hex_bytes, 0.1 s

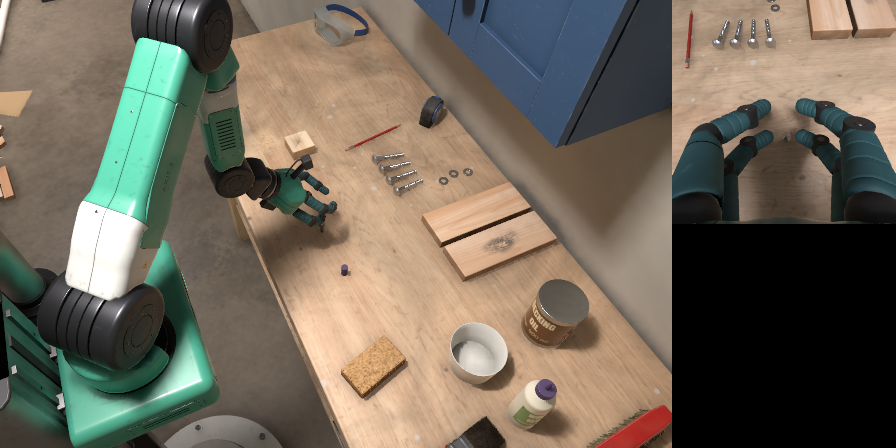R -23 888 698, 64 72 28, 40 0 -92, 23, tips 18 -20 146, 18 20 146, -18 20 146, -18 -20 146. Camera 988, 1 81 59, 100 -1 0

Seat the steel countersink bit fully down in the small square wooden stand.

7EE7F981F800800800CFA800800800800800800800800800800800800
